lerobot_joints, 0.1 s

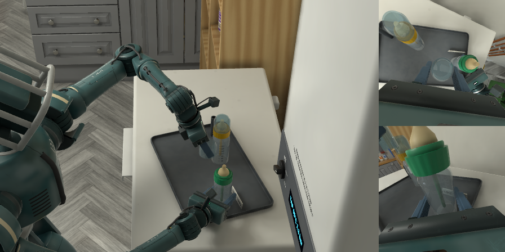R joints 51 -11 -61 52 -89 22 -55, 548 273 53, 32 92 -22, 94 -33 0, 55. L joints 104 64 -92 113 76 -91 -106, 482 324 182, 37 18 -91, 44 -90 0, 49. Torso joints 367. Base. Camera 731 -1030 1443, -17 74 -65, 97 23 1
{"right_j1.pos": 51.1, "right_j2.pos": -11.4, "right_j3.pos": -60.6, "right_j4.pos": 52.2, "right_j5.pos": -89.1, "right_j6.pos": 22.3, "right_j7.pos": -54.5, "right_grip.pos": 50, "left_j1.pos": 104.5, "left_j2.pos": 64.3, "left_j3.pos": -92.4, "left_j4.pos": 113.3, "left_j5.pos": 76.4, "left_j6.pos": -90.9, "left_j7.pos": -106.4, "left_grip.pos": 45, "t1.pos": 367.3, "forward.pos": 0.0, "left.pos": 0.0, "turn_left.pos": 0.0}

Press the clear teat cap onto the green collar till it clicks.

{"right_j1.pos": 51.0, "right_j2.pos": -11.5, "right_j3.pos": -60.6, "right_j4.pos": 52.1, "right_j5.pos": -89.1, "right_j6.pos": 22.3, "right_j7.pos": -54.6, "right_grip.pos": 44, "left_j1.pos": 107.3, "left_j2.pos": 58.7, "left_j3.pos": -91.9, "left_j4.pos": 110.1, "left_j5.pos": 79.9, "left_j6.pos": -90.6, "left_j7.pos": -111.2, "left_grip.pos": 42, "t1.pos": 367.4, "forward.pos": -0.1, "left.pos": -0.3, "turn_left.pos": 0.0}
